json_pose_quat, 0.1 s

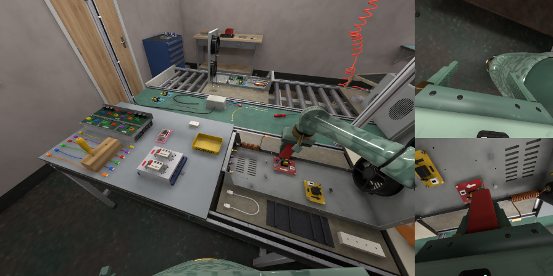R 525 -389 986, 22 -8 -97, 35 94 0, 42. L 111 326 673, 37 -11 -92, -26 -97 1, 110. Base. Head -2 45. Camera 117 -2 1472, 71 -2 -71, -3 -100 0
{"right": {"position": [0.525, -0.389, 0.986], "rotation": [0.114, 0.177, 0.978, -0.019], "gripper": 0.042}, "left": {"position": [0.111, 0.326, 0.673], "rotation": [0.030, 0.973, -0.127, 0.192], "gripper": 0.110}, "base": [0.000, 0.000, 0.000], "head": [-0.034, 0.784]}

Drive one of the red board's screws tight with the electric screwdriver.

{"right": {"position": [0.525, -0.389, 0.981], "rotation": [0.113, 0.177, 0.978, -0.020], "gripper": 0.001}, "left": {"position": [0.111, 0.325, 0.674]}}
